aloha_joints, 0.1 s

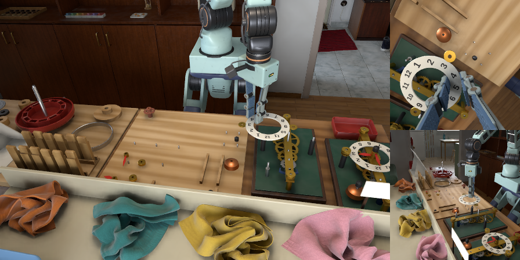R joints -36 28 -19 98 12 57 53, 485 185 156, -4 1 -100, -65 -76 2, 23. Torso joints 312. Base. Camera 1243 196 681, -77 -20 -61, -21 98 -6
[-0.626, 0.495, -0.326, 1.714, 0.203, 0.999, 0.930, 0.17, 0.312, 0.000, 0.000, 0.000]

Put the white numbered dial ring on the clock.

[-0.728, 0.488, -0.322, 1.734, 0.196, 0.960, 1.028, 0.09, 0.312, 0.000, 0.000, 0.000]
